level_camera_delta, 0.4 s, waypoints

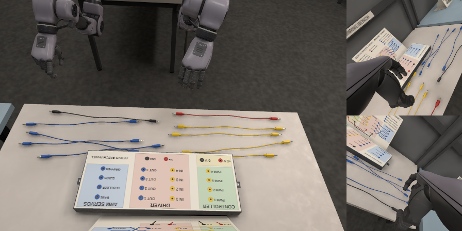R -413 627 681, 0 100 1, -14 1 -99, 33, tips 15 13 112, 24 79 113, 5 44 75, -11 40 66, -27 38 60. L 75 554 594, -2 100 10, 43 -8 90, 54, tips 15 -12 124, 24 -81 126, 5 -81 125, -14 -81 122, -36 -83 110. Base. Camera 839, 3 79 61, 100 -4 0

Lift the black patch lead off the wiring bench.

R467537487500511500482t500511497i499490497m500499501r500501500l500500500 L458544479504528514480t500492500i499511500m500511500r501511500l502509500 B500501500
